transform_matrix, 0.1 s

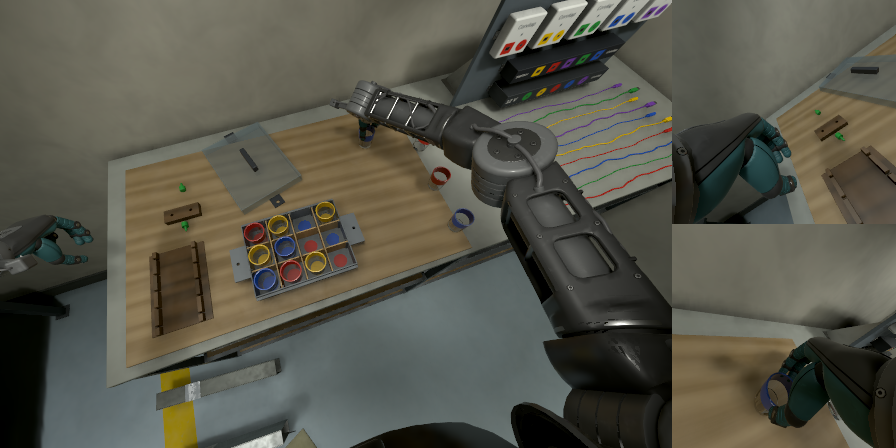R 753 -318 72, 0 0 -100, 70 -71 0, 44, tips 15 17 124, 24 77 125, 6 76 125, -10 40 63. L 546 420 200, 0 0 -100, -100 1 0, 27, tips 15 -26 124, 23 -68 125, 6 -68 125, -10 -40 66. Base. Camera 216 -20 698, 38 -14 -91, -34 -94 0
right matrix: 0.715 0.700 0.004 0.753 0.700 -0.715 0.001 -0.318 0.004 0.002 -1.000 0.072; gripper: 0.044; thumb: 0.015 0.017 0.124; index: 0.024 0.077 0.125; middle: 0.006 0.076 0.125; ring: -0.010 0.040 0.063
left matrix: -0.008 -1.000 -0.002 0.546 -1.000 0.008 0.000 0.420 0.000 0.002 -1.000 0.200; gripper: 0.027; thumb: 0.015 -0.026 0.124; index: 0.023 -0.068 0.125; middle: 0.006 -0.068 0.125; ring: -0.010 -0.040 0.066
base: 0.000 0.000 0.000

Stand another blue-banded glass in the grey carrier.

right matrix: 0.715 0.700 0.004 0.753 0.700 -0.715 0.001 -0.318 0.004 0.002 -1.000 0.085; gripper: 0.029; thumb: 0.016 0.030 0.122; index: 0.023 0.069 0.124; middle: 0.006 0.068 0.124; ring: -0.010 0.040 0.059
left thumb: 0.015 -0.025 0.124
